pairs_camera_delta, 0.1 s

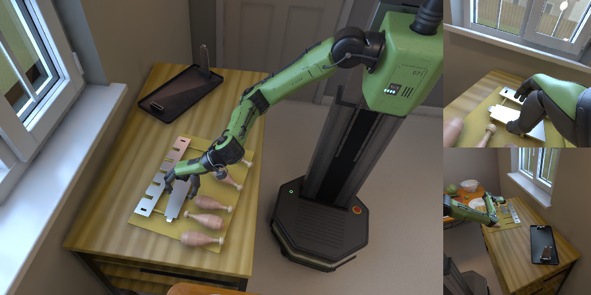R -129 142 967, -27 82 51, -95 -31 0, 53, tips 15 13 125, 23 81 125, 6 82 125, -10 41 65. Base. Camera 913, 1 -65 -76

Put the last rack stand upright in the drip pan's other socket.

position x=-10 y=+0 z=+8 rotation rx=+7.3 ry=+3.9 rz=-1.6 grip=+7 thumb thumb_x=+0 thumb_y=-4 thumb_z=+0 index index_x=+0 index_y=+4 index_z=+0 middle middle_x=+0 middle_y=+3 middle_z=+0 ring ring_x=+0 ring_y=+0 ring_z=+1 | base forward=+0 left=+0 turn_left=+0.0
